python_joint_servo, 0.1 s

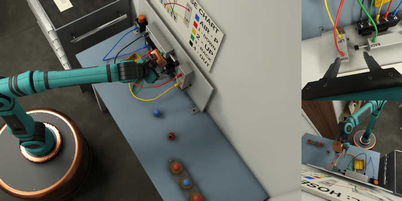R joints 36 -1 91 24 47 -34, 695 -379 274, 73 -16 -67, 21 98 0, 70. Camera 160 -844 1600, 28 27 -92, 72 -69 2
arm.servo_j([0.630, -0.021, 1.582, 0.427, 0.828, -0.589])
arm.gripper.move(0.070)

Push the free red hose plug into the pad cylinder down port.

arm.servo_j([0.558, -0.126, 1.664, 0.339, 0.846, -0.474])
